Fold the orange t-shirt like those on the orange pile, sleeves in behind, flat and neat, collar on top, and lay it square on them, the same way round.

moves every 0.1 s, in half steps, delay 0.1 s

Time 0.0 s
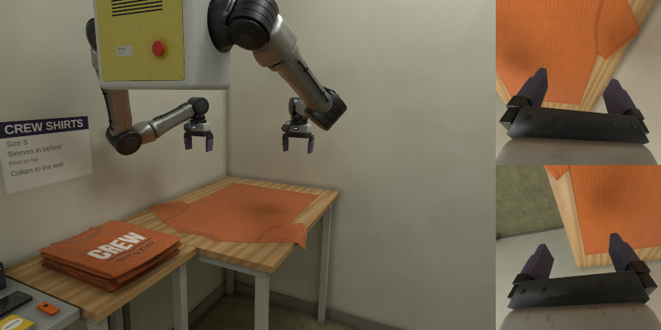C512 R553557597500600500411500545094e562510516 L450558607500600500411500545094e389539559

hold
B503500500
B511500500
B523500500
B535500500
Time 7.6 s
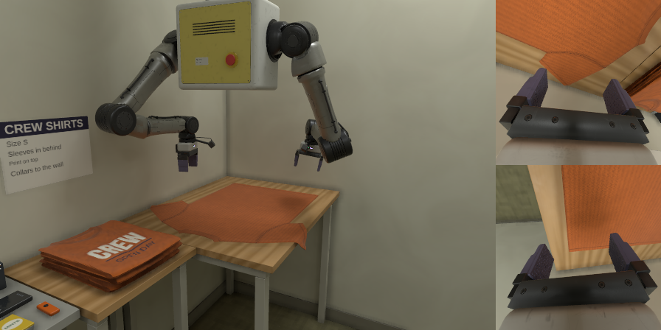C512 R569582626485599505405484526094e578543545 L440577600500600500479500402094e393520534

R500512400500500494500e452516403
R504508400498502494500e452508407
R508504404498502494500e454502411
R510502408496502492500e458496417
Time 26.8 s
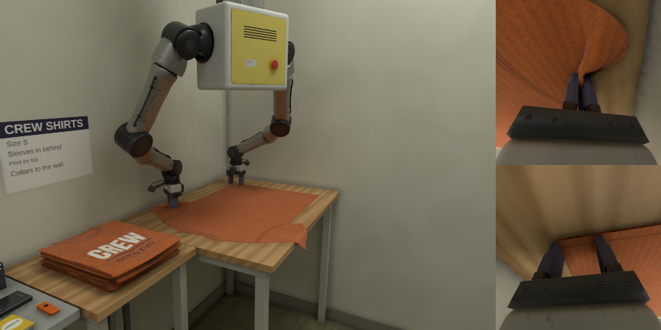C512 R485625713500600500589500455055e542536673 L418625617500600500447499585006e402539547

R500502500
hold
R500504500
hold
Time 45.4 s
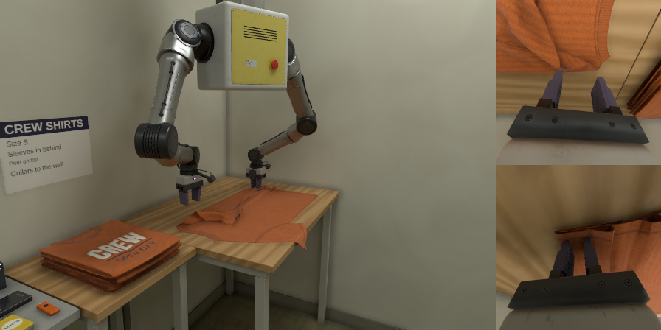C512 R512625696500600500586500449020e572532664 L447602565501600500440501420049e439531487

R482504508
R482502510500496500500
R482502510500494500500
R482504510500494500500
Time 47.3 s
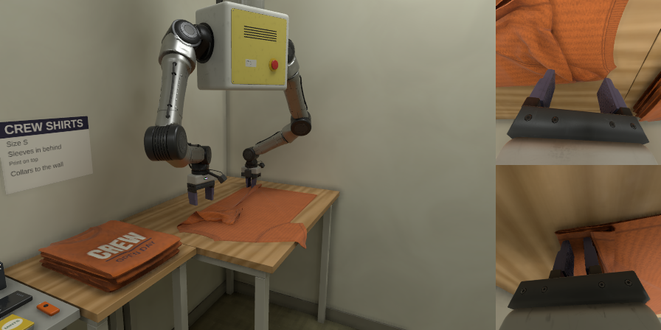C512 R506625700500600500589500455020e566534666 L460602566501600500434501424071e445532488

L568510505500516500500
L560514505500514500500
L552518505500514500500
L546520503500516500500
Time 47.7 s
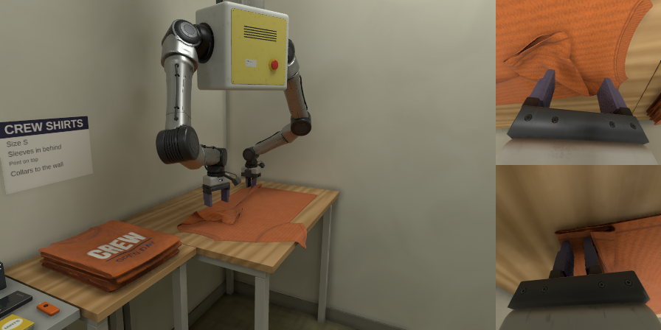C512 R506625700500600500589500455020e566534666 L474604568500600500427500432071e453534491

L538524503500516500500
L532528503500514500500e504510520
L526532503500514500500e500512520
L520534500500514500500
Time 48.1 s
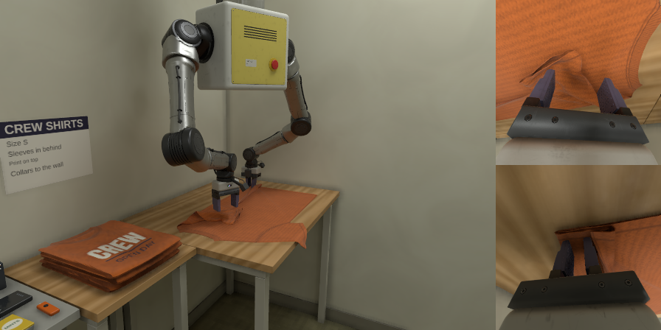C512 R506625700500600500589500455020e566534666 L482610568500600500420500441071e456536495

L516536500500516500500
L512538502500514500500
L506542502500514500500
L504540500500514500500
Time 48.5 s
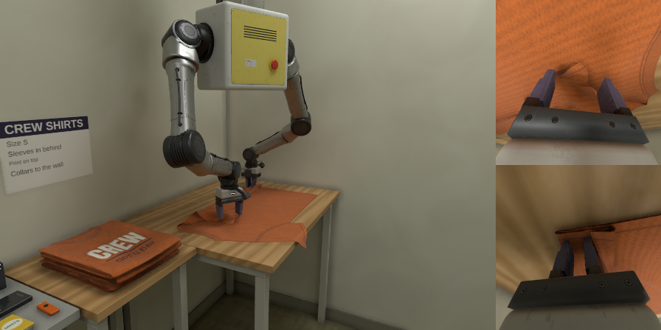C512 R506625700500600500589500455020e566534666 L485618569500600500414500449071e456539499

L500532500500510500500
L500522500500506500500
L500512500
L500504500500502500500
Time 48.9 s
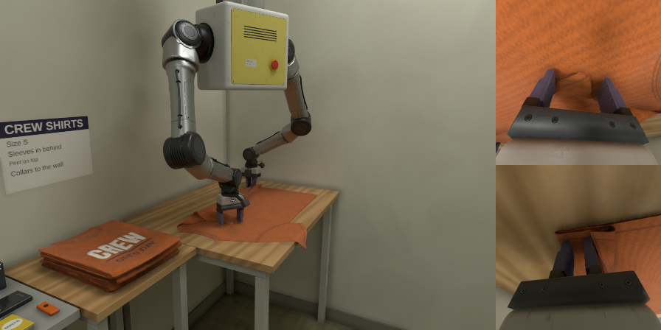C512 R506625700500600500589500455020e566534666 L485624569500600500410500455071e456540502

L500500500
hold
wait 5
L498498500500500500460
L498500500500500500460
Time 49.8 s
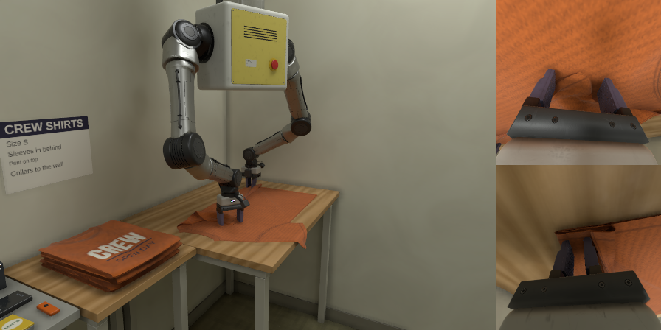C512 R506625700500600500589500455020e566534666 L485624569500600500410500456071e455541502

L500500500500500500460
hold
L500500500500500500460
L500500500500500500490
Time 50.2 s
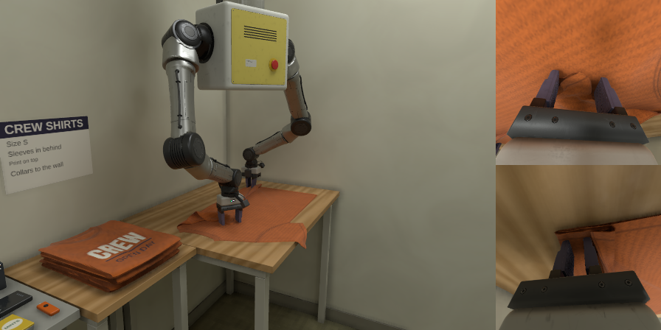C512 R506625700500600500589500455020e566534666 L485624569500600500410500456056e455541502

L500500500500500500490
L500500500500500500490
L498500500500500500490
L498500500500500500490
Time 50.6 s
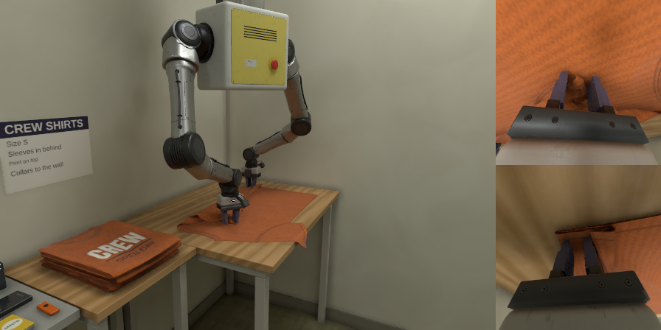C512 R506625700500600500589500455020e566534666 L485624569500600500410500456039e455541502

L498500500500500500460
hold
hold
hold
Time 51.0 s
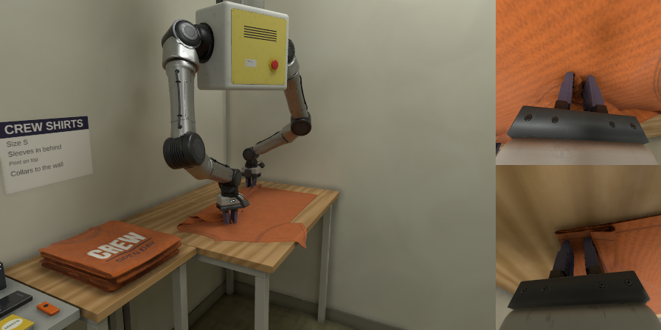C512 R506625700500600500589500455020e566534666 L485624569500600500410500456019e455541502

hold
hold
hold
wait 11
L502490500502496502500
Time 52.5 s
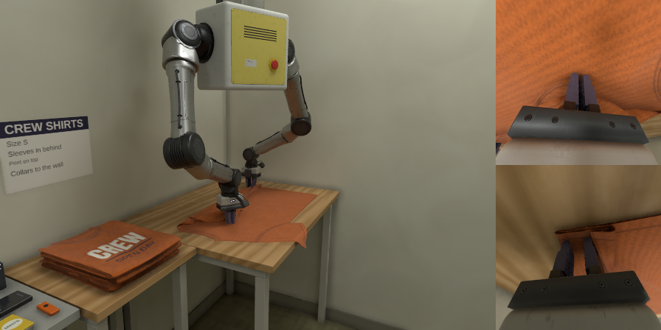C512 R506625700500600500589500455020e566534666 L485624569500600500410500456005e455541502

L502480500502492504500
L502466500504488506500
L502458502506484506500
L504452504506482508500e516486480
